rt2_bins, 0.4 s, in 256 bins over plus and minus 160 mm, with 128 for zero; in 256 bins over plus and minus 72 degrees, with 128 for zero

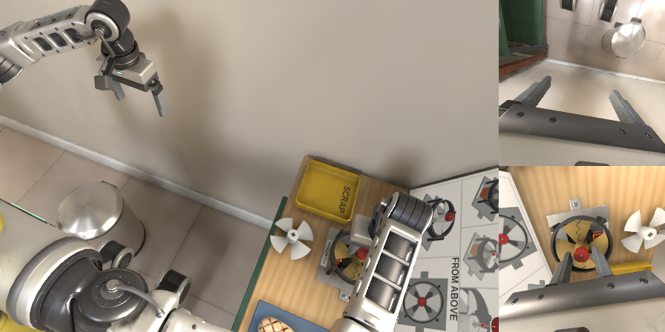R 367 -572 88, 0 0 -100, -10 99 0, 37. L 439 24 226, 0 0 -100, 0 100 0, 110. Base. Camera 73 -409 749, 50 20 -84, 41 -91 2

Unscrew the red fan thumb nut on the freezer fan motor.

0 128 128 128 128 128 139 248 128 128 128 128 128 128 0 128 128 128
